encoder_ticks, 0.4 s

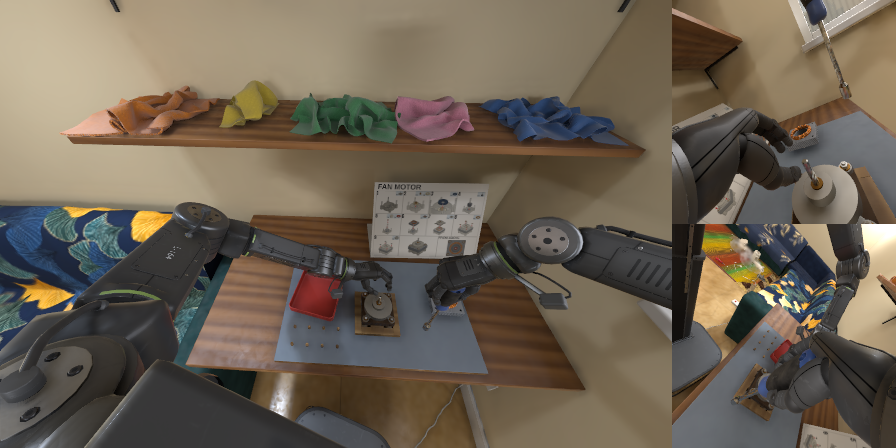R joints 99 53 -108 115 119 -54 -55, 405 -114 318, 0 -3 -100, -26 97 -3, 22, tips 12 21 105, 20 55 106, 6 56 105, -8 36 47, -18 35 43. L joints 70 37 -115 91 43 11 42, 478 8 150, -1 -51 -86, -53 73 -43, 26, tips 12 -20 104, 20 -59 106, 5 -58 105, -8 -34 55, -18 -33 50. Torso joints 837. Base. Camera 131 26 749, 66 23 -71, 33 -94 0
3169,2646,821,3361,3403,1433,1420,22,12,21,105,20,55,106,6,56,105,-8,36,47,-18,35,43,2839,2466,744,3081,2533,2175,2522,26,12,-20,104,20,-59,106,5,-58,105,-8,-34,55,-18,-33,50,837,0,0,2048

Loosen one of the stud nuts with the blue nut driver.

3138,2477,859,3229,3506,1250,1114,7,13,33,101,19,48,104,6,51,104,-9,35,47,-18,35,43,2838,2467,745,3082,2533,2175,2521,26,12,-20,104,20,-59,105,5,-59,105,-8,-34,56,-18,-33,49,838,0,0,2048
